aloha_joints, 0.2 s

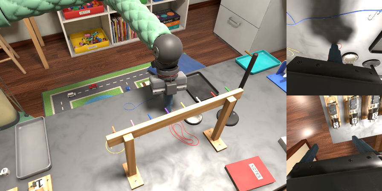R joints 86 11 -60 74 76 -116 58, 885 54 178, 0 0 -100, 0 100 0, 110. L joints 36 96 -39 90 99 -72 -16, 635 843 20, 27 -6 -96, 20 98 0, 0. Torso joints 456. Camera 1036 585 586, -63 26 -73, 39 92 -1
[0.630, 1.674, -0.675, 1.577, 1.724, -1.251, -0.278, 0.00, 1.493, 0.199, -1.053, 1.290, 1.334, -2.021, 1.016, 1.00, 0.456]

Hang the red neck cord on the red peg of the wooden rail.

[0.617, 1.725, -0.715, 1.638, 1.758, -1.194, -0.259, 0.00, 1.493, 0.199, -1.053, 1.290, 1.334, -2.021, 1.015, 1.00, 0.456]
